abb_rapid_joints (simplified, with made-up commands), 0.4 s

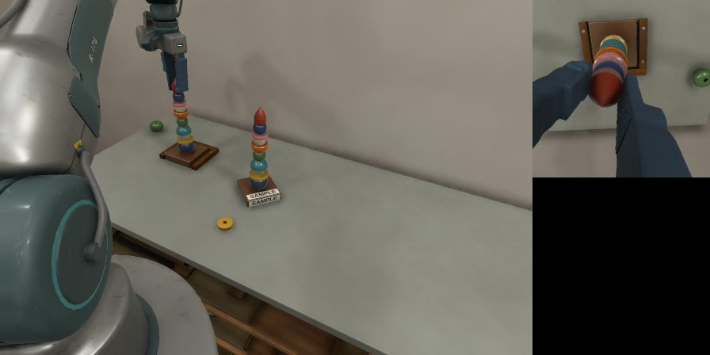R joints -30 56 52 0 72 51, 665 366 1023, 0 1 -100, 36 93 1, 29. Torso joints 232. Base. Camera -17 -240 1352, 73 32 -60, 42 -90 4
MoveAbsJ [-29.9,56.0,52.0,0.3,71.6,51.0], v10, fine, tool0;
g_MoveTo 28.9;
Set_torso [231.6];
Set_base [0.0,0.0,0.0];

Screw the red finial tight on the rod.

MoveAbsJ [-29.1,56.9,50.2,-0.2,72.8,101.8], v30, fine, tool0;
g_MoveTo 19.6;
